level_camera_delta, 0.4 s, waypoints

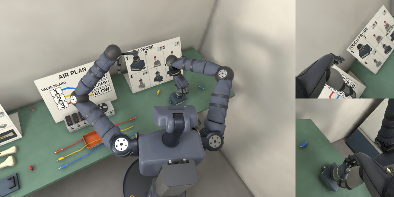R 274 1044 753, 0 100 0, 71 0 -71, 50, tips 15 14 125, 21 80 126, 3 79 126, -12 75 122, -28 75 109. L -118 843 767, 0 100 0, 10 0 -99, 96, tips 15 12 123, 21 -106 124, 4 -106 125, -13 -107 122, -28 -104 102. Base. Camera 1170, 5 84 54, 100 -5 0

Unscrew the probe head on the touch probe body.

R500500499500404500483t501523495i499486497m501492498r500498500l500500500 L500500500 B500500500
